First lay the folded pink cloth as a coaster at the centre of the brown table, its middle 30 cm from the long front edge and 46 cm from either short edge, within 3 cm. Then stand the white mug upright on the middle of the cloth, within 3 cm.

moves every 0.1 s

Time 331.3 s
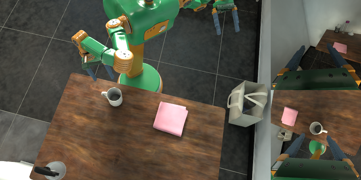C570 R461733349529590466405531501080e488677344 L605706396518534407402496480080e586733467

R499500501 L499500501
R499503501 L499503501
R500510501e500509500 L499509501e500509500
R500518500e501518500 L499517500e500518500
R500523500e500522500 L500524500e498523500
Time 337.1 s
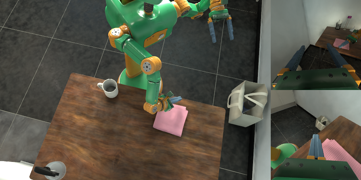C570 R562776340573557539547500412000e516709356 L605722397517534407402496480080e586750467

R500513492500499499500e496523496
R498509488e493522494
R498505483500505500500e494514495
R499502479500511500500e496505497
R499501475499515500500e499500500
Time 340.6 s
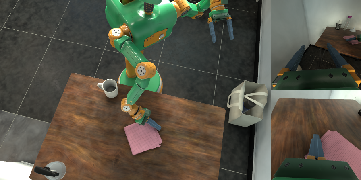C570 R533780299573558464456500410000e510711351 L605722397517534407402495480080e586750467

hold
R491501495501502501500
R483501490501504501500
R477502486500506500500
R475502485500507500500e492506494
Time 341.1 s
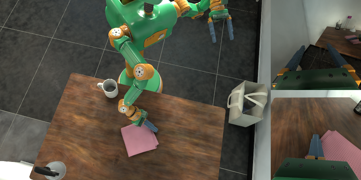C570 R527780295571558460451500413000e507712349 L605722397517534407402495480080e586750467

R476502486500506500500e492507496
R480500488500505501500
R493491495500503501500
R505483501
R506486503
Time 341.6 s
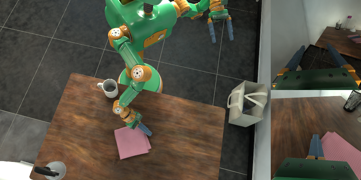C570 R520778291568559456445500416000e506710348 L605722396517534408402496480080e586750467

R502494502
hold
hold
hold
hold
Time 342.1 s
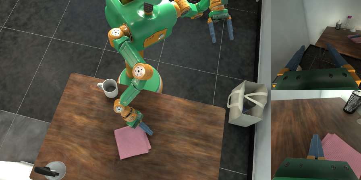C570 R522775291568559456445500416000e507709349 L605722396518534408402496480080e586750467

R501499501
hold
hold
R500500501
hold
hold
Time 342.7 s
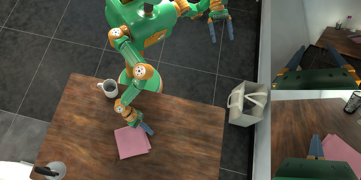C570 R522775292568559456445500416000e507709349 L605722396517534408402496480080e586750467

R499489504500500500540
R497478508500500500540
R489473515501498501540
R480474522501495502533
R471477528502494502500
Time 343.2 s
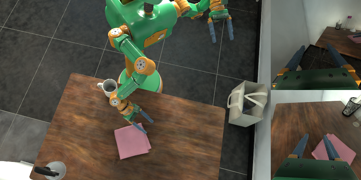C570 R518765298568560458448499415054e509702351 L605722396517534407402496480080e586750467

R466481532502495502500e486484496
R464484534502495501500e484487494
R463487535502495501500e479487492
R462489535502495502500e470481492
R462491535502495502500e462476494
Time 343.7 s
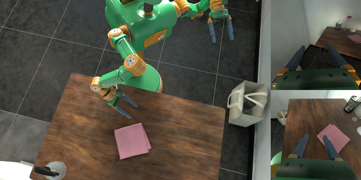C570 R498756315568564464454499411054e499693348 L605722396517534407402496480080e586750467

R462493536502494502500e457474498
R462494536502494502500e454476502
R462495536502494502500e453479506
R462497535502494502500e454482511
R464498533502495502500e458486513
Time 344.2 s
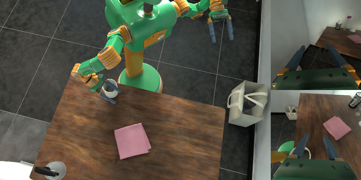C570 R475753335569567472463499407054e474680350 L605722396517534407402496480080e586750467

R468499530502495503500e463488516
R473501525503494503500e470489517
R480502520503494503500e478494515
R488502512e489497508
hold
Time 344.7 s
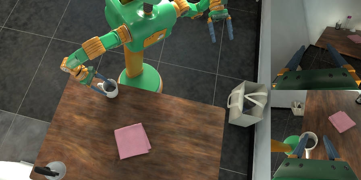C570 R464753344568570478469500405054e460676357 L605722396517534407402496480080e586750467

hold
hold
R497507499
R495514497499499501500
R499519497
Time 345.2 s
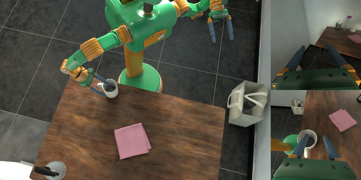C570 R463757343567571479471500404054e457678357 L605722396517534408402496480080e586750467

R504522498500500500500
R506520499
R505515500
R503508500
hold
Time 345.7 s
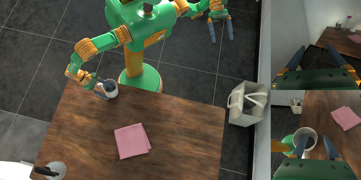C570 R465765342567571479470500405054e451680358 L605722396517534408402496480080e586750467

hold
hold
R500499501500500500460
R500500501500500500460
R500500501500500500460
R500500500500500500473
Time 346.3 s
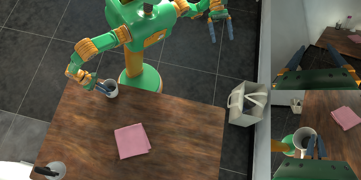C570 R465765343567571479470500405009e451680358 L605722396518534408402496480080e586750467

hold
R500500500
hold
hold
R501491497499501500500
R503481492499502500500
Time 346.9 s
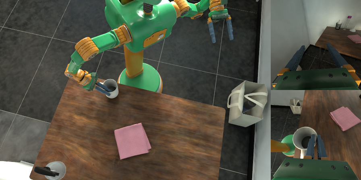C570 R465764342567571478469500405008e452679358 L605722396518534408402496480080e586750467

R507475485500503500500
R509472478500504500500
R512473469500505500500
R515477461500506500500
R517484456499506499500
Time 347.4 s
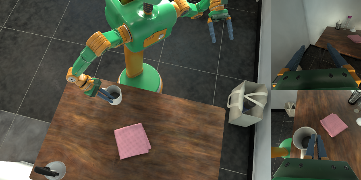C570 R472749325564572474462500408008e465672359 L605722396518534408402496480080e586750467

R518490455499506499500
R518494454499506500500
R518497453499506500500
R518500453499506500500
R517503453499506500500
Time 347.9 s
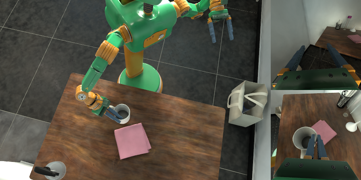C570 R482748302562572468454500411008e472677353 L605722396518534408402496480080e586750467

R517506453499506500500
R516507454499507500500
R513507458498507500500
R511507464498507499500e511528485
R509506471499506499500e511527488
